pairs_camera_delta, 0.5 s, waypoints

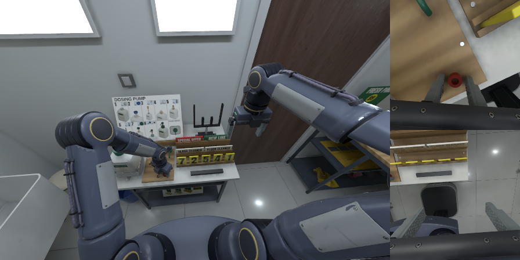R 191 16 509, 0 71 71, 99 -8 8, 110. L -180 258 769, 0 71 71, 87 35 -35, 38. Base. Camera 1552, 0 -70 -71

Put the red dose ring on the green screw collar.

R: position x=+0 y=+0 z=+0 rotation rx=+0.2 ry=+0.0 rz=+0.0 | L: position x=+0 y=+0 z=+0 grip=-18 | base forward=+0 left=+0 turn_left=+0.0
